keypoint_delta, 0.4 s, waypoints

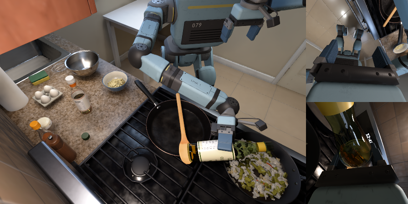R 229 491 203, -30 9 -95, -35 -94 2, 62. L 315 306 568, 0 100 0, -99 0 -14, 94. Camera 684, 0 77 64, 100 0 0

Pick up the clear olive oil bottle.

R501523500474480502519489499 L500500500
